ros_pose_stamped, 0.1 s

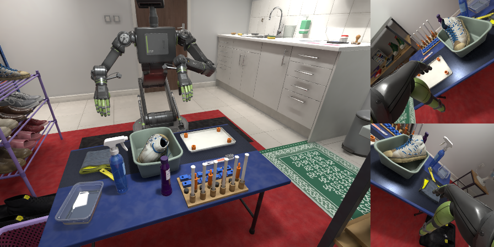R 482 -363 195, 0 0 -100, 100 0 0, 96, tips 15 -12 123, 21 106 124, 4 106 125, -13 107 122, -28 104 102. L 483 79 229, 0 0 -100, -100 0 0, 96, tips 15 12 123, 21 -106 124, 4 -106 125, -13 -107 122, -28 -104 102. Base. Camera 1561 -217 631, -85 25 -47, 28 96 0
right_pose: {position: {x: 0.4818, y: -0.3632, z: 0.1955}, orientation: {x: 0.707, y: 0.707, z: 0.000, w: 0.001}}
right_gripper: {position: 0.0960}
right_thumb: {thumb_x: 0.0149, thumb_y: -0.0120, thumb_z: 0.1231}
right_index: {index_x: 0.0211, index_y: 0.1056, index_z: 0.1242}
right_middle: {middle_x: 0.0039, middle_y: 0.1063, middle_z: 0.1253}
right_ring: {ring_x: -0.0126, ring_y: 0.1067, ring_z: 0.1216}
right_little: {little_x: -0.0282, little_y: 0.1043, little_z: 0.1022}
left_pose: {position: {x: 0.4827, y: 0.0794, z: 0.2285}, orientation: {x: -0.707, y: 0.707, z: 0.000, w: 0.000}}
left_gripper: {position: 0.0960}
left_thumb: {thumb_x: 0.0150, thumb_y: 0.0120, thumb_z: 0.1231}
left_index: {index_x: 0.0211, index_y: -0.1056, index_z: 0.1242}
left_middle: {middle_x: 0.0040, middle_y: -0.1062, middle_z: 0.1253}
left_ring: {ring_x: -0.0126, ring_y: -0.1069, ring_z: 0.1215}
left_little: {little_x: -0.0282, little_y: -0.1044, little_z: 0.1022}
base: {forward: 0.0000, left: 0.0000, turn_left: 0.000}

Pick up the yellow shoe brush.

right_pose: {position: {x: 0.4826, y: -0.3637, z: 0.1945}, orientation: {x: 0.707, y: 0.707, z: 0.000, w: 0.000}}
left_pose: {position: {x: 0.4835, y: 0.0788, z: 0.2279}, orientation: {x: -0.707, y: 0.707, z: 0.001, w: 0.000}}
base: {forward: 0.0331, left: -0.0245, turn_left: 0.003}
